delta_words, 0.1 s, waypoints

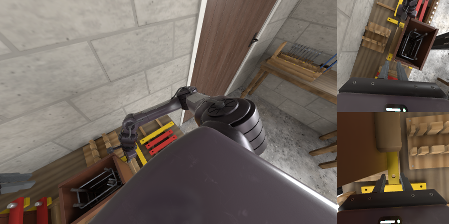R -242 698 186, -27 94 -20, -59 0 81, 40. L -433 403 36, 16 97 20, 77 0 -63, 21. Base. Camera 811, 0 80 60, 100 0 0

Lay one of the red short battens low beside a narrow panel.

R right 19 up 10 away 13 tipaway 0 L right 1 away 1 cw 1 B500500500
